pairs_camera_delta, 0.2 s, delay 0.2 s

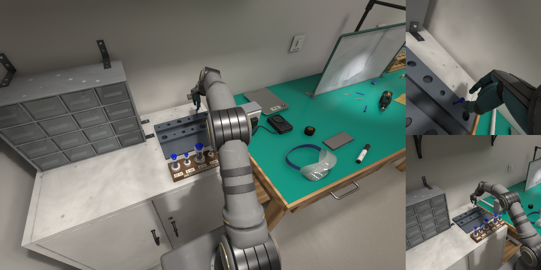R -29 -135 854, 0 69 72, -40 -66 64, 11, tips 13 23 104, 13 56 106, 5 36 63. Base. Head -24 46. Camera 603, 0 -69 -72

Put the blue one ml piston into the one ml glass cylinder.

position x=-1 y=+7 z=+6 grip=+1 thumb thumb_x=+0 thumb_y=+0 thumb_z=+0 index index_x=+0 index_y=+0 index_z=+0 middle middle_x=+0 middle_y=+0 middle_z=+0 | base forward=+0 left=+0 turn_left=+0.0
